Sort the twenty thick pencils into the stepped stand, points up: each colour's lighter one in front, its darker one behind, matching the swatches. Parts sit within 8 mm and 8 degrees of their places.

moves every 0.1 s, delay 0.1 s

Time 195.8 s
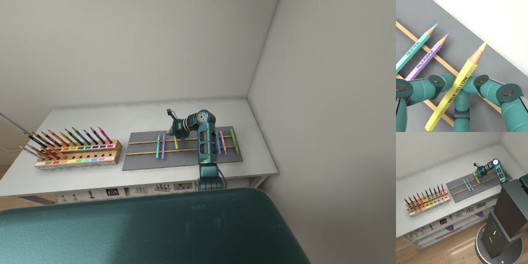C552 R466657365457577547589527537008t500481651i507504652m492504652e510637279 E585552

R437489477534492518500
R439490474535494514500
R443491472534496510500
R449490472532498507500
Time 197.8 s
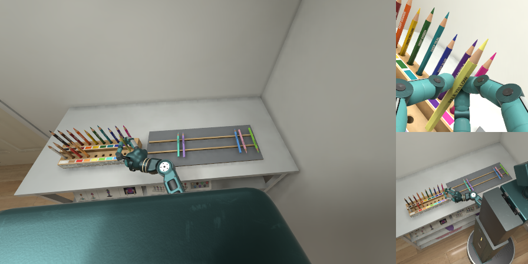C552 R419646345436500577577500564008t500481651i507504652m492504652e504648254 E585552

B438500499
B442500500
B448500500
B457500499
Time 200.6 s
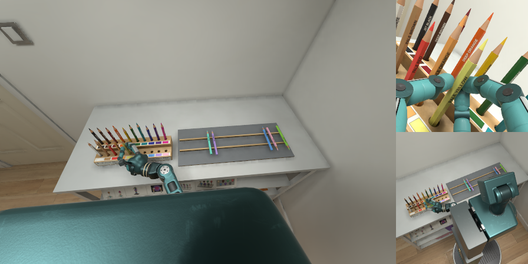C552 R417656345436499577577500564008t500481651i507504652m492504652e500648255 E585552

R500507500
R500504500
hold
hold
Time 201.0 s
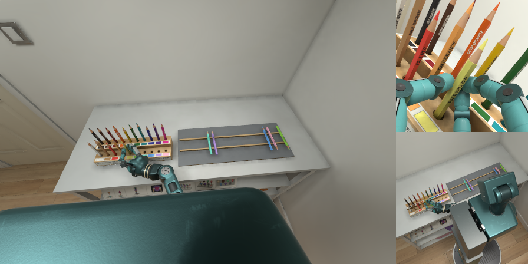C552 R417659345436499577577500564008t500481651i507504652m492504652e500648255 E585552

hold
Rt500493500i500500501m501500502
Rt500490500
Rt500488500i499500502m502499502
Rt500496500i499500500m501499500
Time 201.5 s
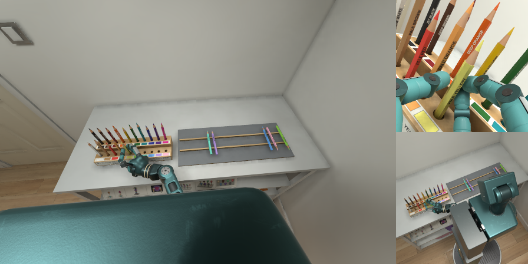C552 R417659345436499577577500564014t500472651i508505653m492504654e500648255 E585552

Rt500502501
Rt500505501m500500498
hold
hold
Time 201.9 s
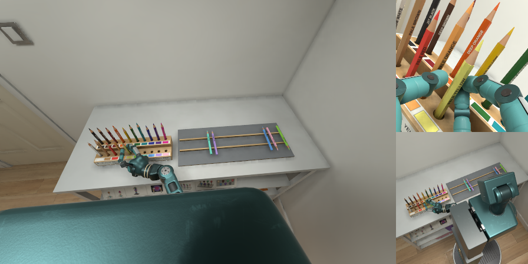C552 R417659345436499577577500564012t500474652i508504653m492504653e500648255 E585552

hold
R506499495
R512498490501500500500
R520494486505499497500
R527490487510498493500
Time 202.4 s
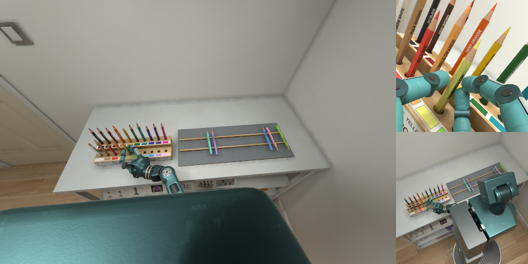C552 R421659342436498577577498564012t500475652i508504653m492504653e504650250 E585552

R531489496518496486500
R533489506524495479500
R534491513526494475500
R534493515525494474500
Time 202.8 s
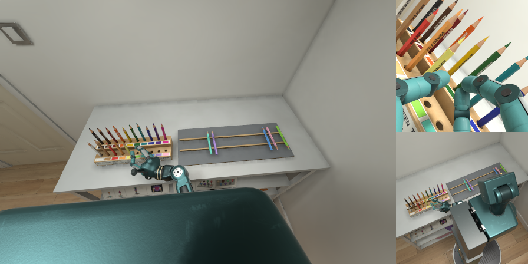C552 R435654341430493571567461563012t500475652i508504653m492504653e508650249 E585552

R536494516524494473500
R538494516524493471500
R539495516522492470500
R541496516520492470500
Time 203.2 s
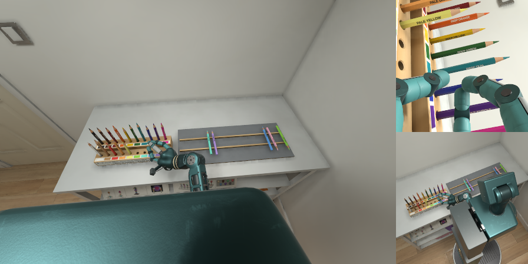C552 R451651348421500561535418545012t500475652i508504653m492504653e511648257 E585552

R542498516518492469500
R544500516516491468500
R546503516514490467500
R547505516511488466500
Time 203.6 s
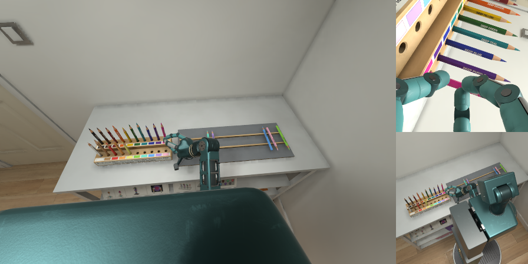C552 R468652353418520554493403525012t500475652i508504653m492504653e514646264 E585552

R547507516506487466500
R547509517502487466500
R547510516498486466500
R547510514494485466500
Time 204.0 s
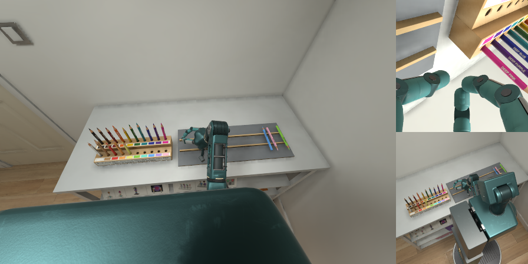C552 R492657361430559541438422507012t500475652i508504653m492504653e517636281 E585552

R547511511490485466500
R546512507488486467500
R543511503486486470500
R539509500486487473500
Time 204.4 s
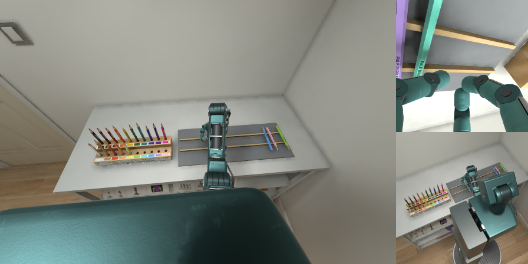C552 R514663364461591516408461499012t500475652i508504653m492505653e517625293 E585552

R528506498489491480500
R517504498493494487500
R507502499497496493500
hold
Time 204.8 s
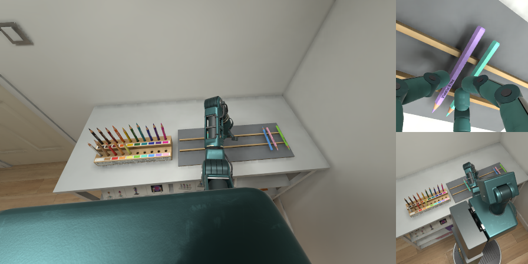C552 R526666362485599499402485491012t500475652i508504653m492505653e516620297 E585552

R500500500
hold
hold
B505500500
R499500500 B514500500
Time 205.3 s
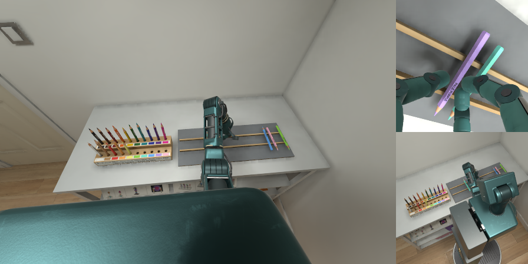C552 R526666362486599499401486490012t500475652i508504653m492505653e515620297 E585552

B525500500
B535500500
B543500499
B550500499
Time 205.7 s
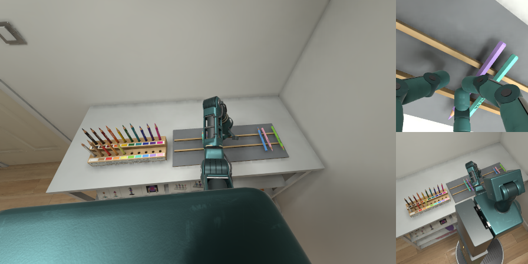C552 R526666362486599499401486490012t500475652i508504653m492505653e518620297 E585552

B557500499
B562500499
B565500499
B566500499
